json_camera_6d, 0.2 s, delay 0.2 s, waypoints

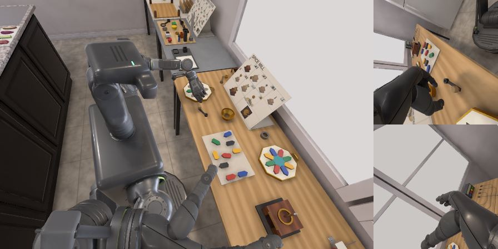R 74 114 242, 79 -48 37, 60 68 -41, 96, tips 15 -12 123, 21 106 124, 4 106 125, -13 107 122, -28 104 102. L 85 -166 1077, 42 45 78, -16 -81 56, 20, tips 15 -23 124, 15 -71 125, 7 -44 74, -10 -40 66, -21 -39 59. Base. Camera 1695, 6 -58 -82
{"right": {"position": [0.074, 0.114, 0.242], "rotation": [0.053, -0.548, -0.835, 0.604, 0.683, -0.410], "gripper": 0.096, "thumb": [0.015, -0.012, 0.123], "index": [0.021, 0.106, 0.124], "middle": [0.004, 0.106, 0.125], "ring": [-0.013, 0.107, 0.122], "little": [-0.028, 0.104, 0.102]}, "left": {"position": [0.085, -0.166, 1.077], "rotation": [-0.891, 0.363, 0.273, -0.161, -0.814, 0.558], "gripper": 0.020, "thumb": [0.015, -0.023, 0.124], "index": [0.015, -0.071, 0.125], "middle": [0.007, -0.044, 0.074], "ring": [-0.010, -0.040, 0.066], "little": [-0.021, -0.039, 0.059]}, "base": [0.000, 0.000, 0.000]}

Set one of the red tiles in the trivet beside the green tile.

{"right": {"position": [0.074, 0.114, 0.241], "rotation": [0.052, -0.547, -0.835, 0.605, 0.683, -0.410], "gripper": 0.096, "thumb": [0.015, -0.012, 0.123], "index": [0.021, 0.106, 0.124], "middle": [0.004, 0.106, 0.125], "ring": [-0.013, 0.107, 0.122], "little": [-0.028, 0.104, 0.102]}, "left": {"position": [0.125, -0.086, 1.016], "rotation": [-0.891, 0.360, 0.277, -0.153, -0.812, 0.564], "gripper": 0.021, "thumb": [0.015, -0.022, 0.124], "index": [0.015, -0.071, 0.125], "middle": [0.007, -0.044, 0.074], "ring": [-0.010, -0.039, 0.065], "little": [-0.021, -0.039, 0.059]}, "base": [0.000, 0.000, 0.000]}
